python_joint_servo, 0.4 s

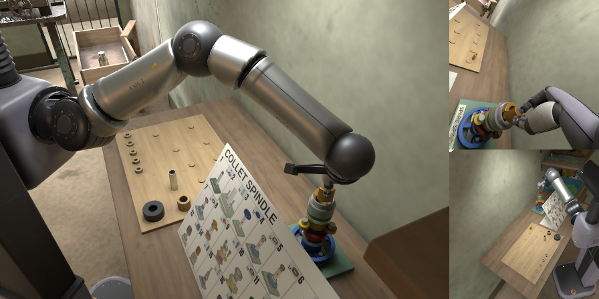R joints 151 47 -89 73 69 -79 -120, 200 -637 246, 3 -1 -100, 100 4 3, 0, tips 13 30 105, 14 46 106, 6 38 54, -8 36 48. Torso joints 846. Base. Camera -314 -621 730, 72 30 -62, 38 -93 -1
arm.servo_j([2.642, 0.813, -1.551, 1.277, 1.204, -1.373, -2.087])
arm.gripper.move(0.000)
arm.move_thumb(0.013, 0.030, 0.105)
arm.move_index(0.014, 0.046, 0.106)
arm.move_middle(0.006, 0.038, 0.054)
arm.move_ring(-0.008, 0.036, 0.048)
torso.move(0.846)
base.move(0.000, 0.000, 0.000)

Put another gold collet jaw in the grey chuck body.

arm.servo_j([2.633, 0.855, -1.509, 1.292, 1.208, -1.320, -2.129])
arm.move_thumb(0.014, 0.037, 0.102)
arm.move_index(0.015, 0.040, 0.103)
